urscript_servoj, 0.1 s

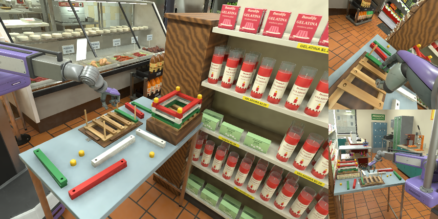R joints -14 87 110 35 -72 -69, 633 253 133, -1 1 -100, 24 97 1, 33, tips 15 23 122, 24 71 123, 6 72 123, -9 31 76, -19 32 69. Torso joints 704. Base. Camera 1197 -480 656, -29 81 -50, 92 39 9
servoj([-0.2363, 1.5180, 0.110, 0.6106, -1.2549, -1.2034])
rq_move(165)
set_thumb([0.015, 0.023, 0.122])
set_index([0.024, 0.071, 0.123])
set_middle([0.006, 0.072, 0.123])
set_ring([-0.009, 0.031, 0.076])
set_little([-0.019, 0.032, 0.069])
set_torso([0.704])
set_base([0.000, 0.000, 0.0000])

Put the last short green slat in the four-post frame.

servoj([-0.3290, 1.5184, 0.136, 0.5875, -1.1935, -1.1286])
set_middle([0.006, 0.071, 0.123])
set_ring([-0.009, 0.031, 0.078])
set_little([-0.018, 0.032, 0.069])
set_base([0.000, 0.000, -0.0002])
